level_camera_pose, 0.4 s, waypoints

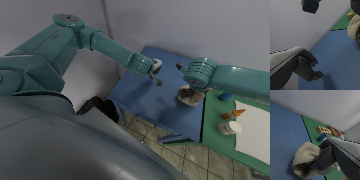R 293 398 226, 0 100 0, 98 0 19, 9, tips 13 26 125, 20 49 125, 4 51 126. L 111 388 350, 12 98 17, -56 21 -81, 29, tips 15 -25 124, 21 -69 125, 4 -69 125. Base. Camera 606, 0 85 53, 100 0 0
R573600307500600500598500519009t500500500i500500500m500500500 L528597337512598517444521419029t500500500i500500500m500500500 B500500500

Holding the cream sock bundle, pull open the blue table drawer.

R573599307500600500598500519000t503520495i499489495m501495498 L528597338512598517445521419029t500501500i500499500m500501500 B487500503
